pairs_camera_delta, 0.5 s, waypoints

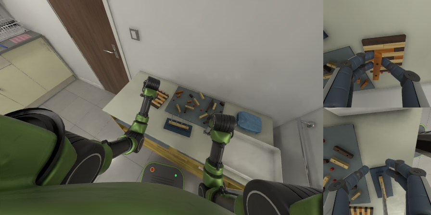R 294 133 683, 0 54 84, -46 75 -49, 34, tips 0 -26 146, 12 25 147, -12 25 147. L -71 -86 865, 13 44 89, -66 -63 41, 12, tips 0 15 145, 12 -14 147, -12 -13 147. Base. Camera 800, 0 -54 -84

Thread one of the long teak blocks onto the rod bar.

R: position x=+0 y=+0 z=+0 rotation rx=+0.0 ry=-0.1 rz=+0.0 grip=+1 thumb thumb_x=+0 thumb_y=+0 thumb_z=+0 index index_x=+0 index_y=+0 index_z=+0 middle middle_x=+0 middle_y=+0 middle_z=+0 | L: position x=+53 y=+34 z=-78 rotation rx=+0.0 ry=+10.7 rz=+15.7 grip=-12 thumb thumb_x=+0 thumb_y=-5 thumb_z=-1 index index_x=+0 index_y=+4 index_z=-1 middle middle_x=+0 middle_y=+4 middle_z=-2 | base forward=+0 left=+0 turn_left=+0.0
